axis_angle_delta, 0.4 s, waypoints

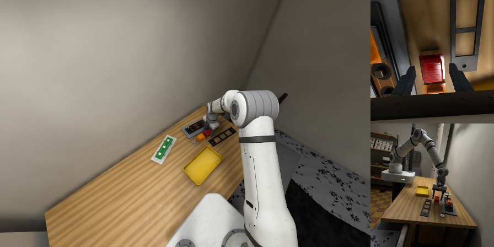R 463 454 928, -1 -1 -100, -21 -98 1, 59. Base. Head 45 50. Camera -21 205 1633, 46 45 -77, 71 -71 0

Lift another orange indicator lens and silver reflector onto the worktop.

position: 3.0 3.4 4.8
base: 0.0 0.0 0.0
